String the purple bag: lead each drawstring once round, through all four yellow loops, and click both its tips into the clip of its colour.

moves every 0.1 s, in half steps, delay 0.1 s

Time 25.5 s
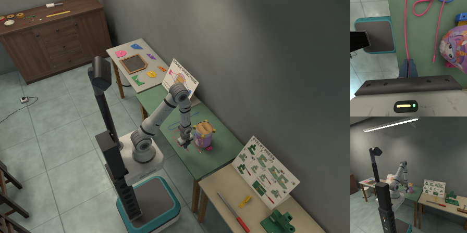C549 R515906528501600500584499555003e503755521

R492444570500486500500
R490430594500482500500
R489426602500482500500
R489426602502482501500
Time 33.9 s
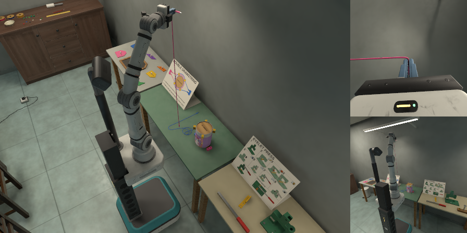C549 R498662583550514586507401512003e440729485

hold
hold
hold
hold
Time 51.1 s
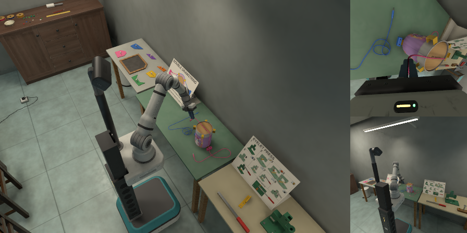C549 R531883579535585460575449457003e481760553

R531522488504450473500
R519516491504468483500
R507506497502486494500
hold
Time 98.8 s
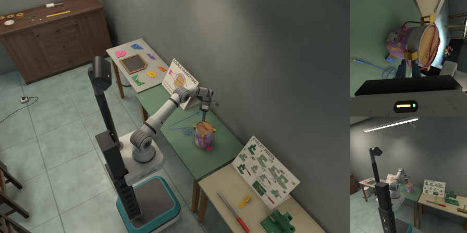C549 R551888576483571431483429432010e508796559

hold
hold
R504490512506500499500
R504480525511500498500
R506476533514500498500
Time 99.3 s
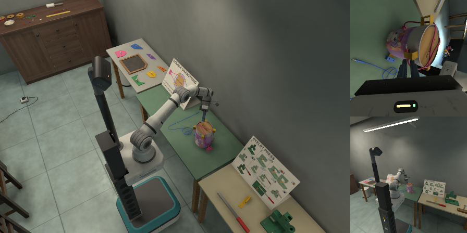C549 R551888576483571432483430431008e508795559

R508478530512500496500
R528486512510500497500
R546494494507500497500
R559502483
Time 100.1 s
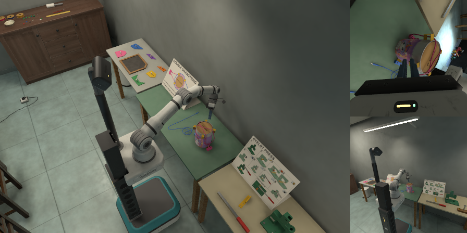C549 R564884579485579440481438424008e512798556

hold
R497508490497498500500
R497514480494498501500
R496518475494500501500
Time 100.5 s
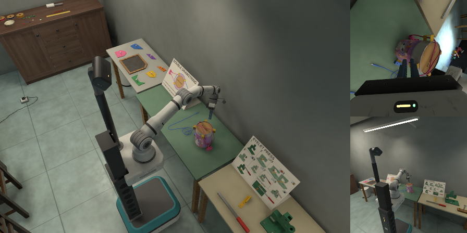C549 R564884579485578440481438424008e512798556

R496516478494500501500
R497514480494500501500
R498512486494500501500
R499508492
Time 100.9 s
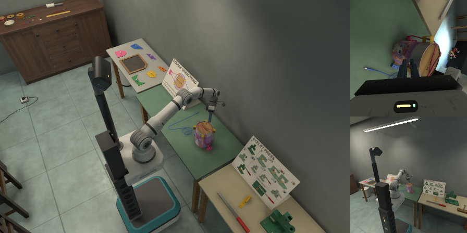C549 R563888574485576436482435427008e513798555

R498504496
hold
hold
R500500500500500500492
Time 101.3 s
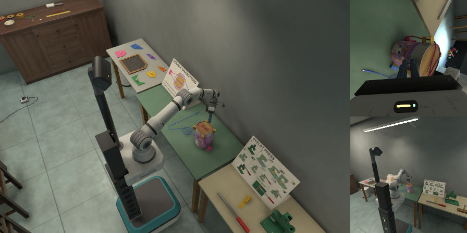C549 R563889573485575435482433428008e513799555

hold
hold
hold
hold
hold
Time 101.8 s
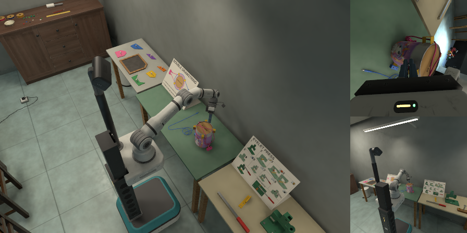C549 R563889573485575435482433428003e513799555

R513498499523500495500
R527496497544498490500
R542490493555500485500
R549488490551504487500
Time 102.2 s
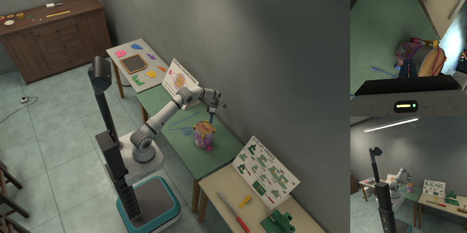C549 R566889572488586451480449416003e513791551

R553482484544518487500
R552476471535532488500
R548472463527546490500
R542472458519552491500
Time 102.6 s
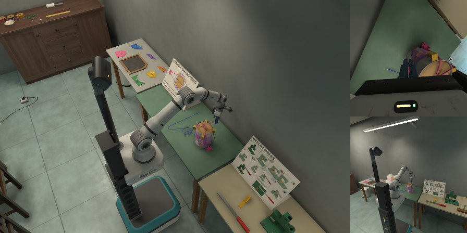C549 R577885568492597479463477410003e515779539

R540472457514556490500
R538470456513556489500
R537470455513556489500
R537470458511556488500
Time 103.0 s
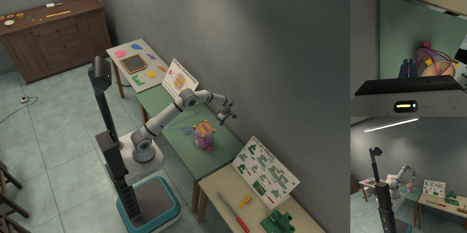C549 R585879560493599493429490430003e518774529

R537472458508556489500
R536474459506552487500
R523484475504534491500
R510492490
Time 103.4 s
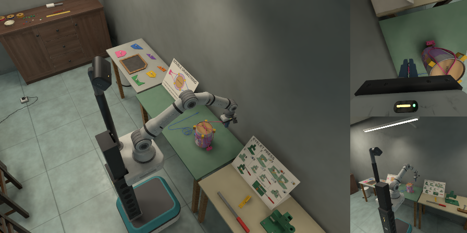C549 R593874551500600500408500461003e518770521

hold
hold
hold
R463508508
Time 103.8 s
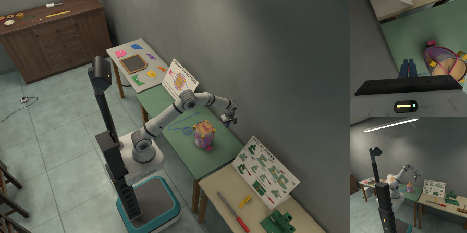C549 R593873551501600500407501463003e518769520

R426516514499500502500
R404518518
R411518515500502503500
R436528511
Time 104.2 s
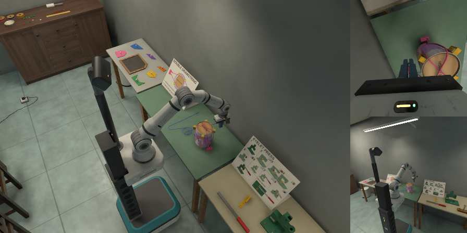C549 R579876554501600500407500463003e512763521

R460532504502504501500
R471526496500514500500
R469512488500524500500
R464502485500532500500
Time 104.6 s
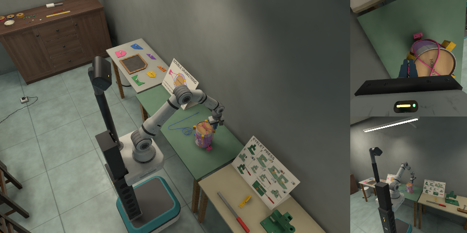C549 R570882554500600500405500470003e509761523

R466498483500534500500
R467500484500536500500
R467500484500538500500
R464500485499542502500
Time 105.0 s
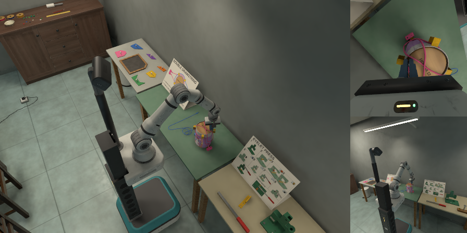C549 R563882550500600500400500494003e506757521

R464498485499546502500
R464498485500548500500
R466500486500546500514
R477500491500530500511
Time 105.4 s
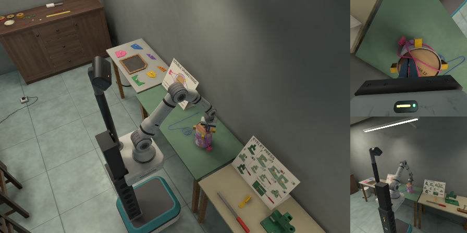C549 R556882547500600500404500527003e502753520

R492500497500512500500
hold
hold
hold
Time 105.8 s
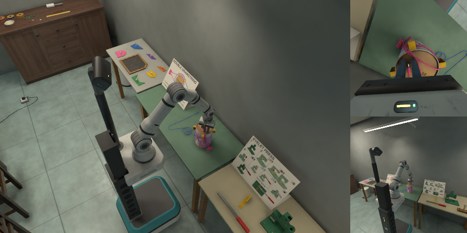C549 R554882547500600500407500536014e501752519

hold
hold
R500486503500486500500
R501474506500468500505
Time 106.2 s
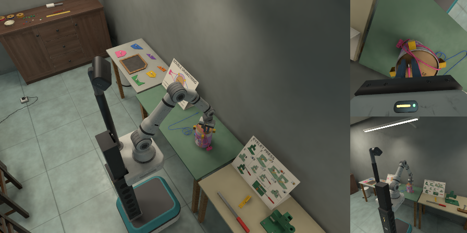C549 R554882546500600500406500535014e501752519

R505478511500438500500
R505490513500414500500
R507500517500398500500
R507500517500394500500
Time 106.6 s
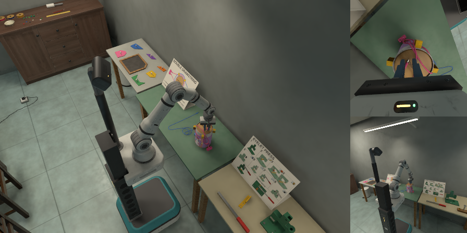C549 R555878549500600500401500488019e499751519

R506500519500394500500
R506500519500394500500
R507500517500394500500
R506500516500392500500
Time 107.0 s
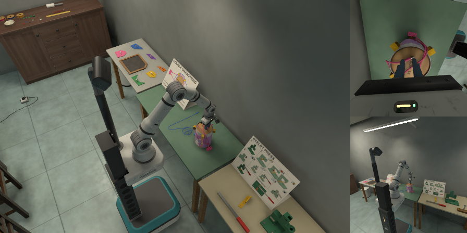C549 R557878553500600500436500423019e500752521

R506500516500392500500
R507500517500394500500
R507500517500394500500
R506500519500394500500
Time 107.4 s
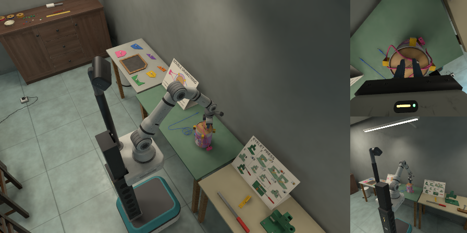C549 R558879556500600500507500400019e501754523

R506500519500394500500
R507500517500394500500
R507500517500392500500
R506498516500400500500
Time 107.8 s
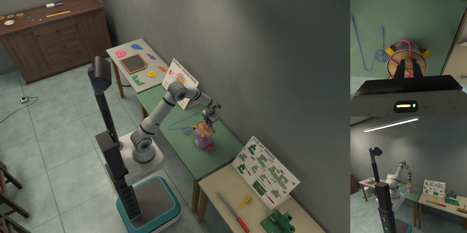C549 R560879560499600500573500432019e502756525

R503500510500436500500
R502500504501474498500
hold
R500498500500500500500
